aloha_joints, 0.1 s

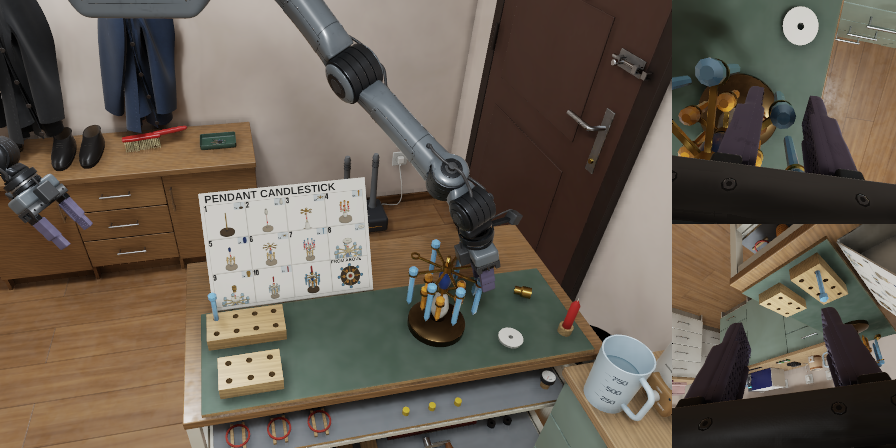R joints 12 55 -52 111 -37 -17 36, 349 -147 299, 21 57 -79, -94 34 0, 60. L joints 28 35 18 26 -6 -58 -108, 416 730 218, -5 30 -95, 99 16 0, 34. Torso joints 772. Base. Camera 1217 373 1016, -78 3 -63, 3 100 2
[0.485, 0.605, 0.315, 0.454, -0.102, -1.010, -1.888, 0.36, 0.206, 0.968, -0.906, 1.944, -0.649, -0.293, 0.624, 0.64, 0.772, 0.000, 0.000, 0.000]

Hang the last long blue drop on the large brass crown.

[0.467, 0.602, 0.324, 0.490, -0.109, -1.031, -1.880, 0.36, 0.205, 0.968, -0.906, 1.945, -0.649, -0.293, 0.624, 0.64, 0.772, 0.000, 0.000, 0.000]
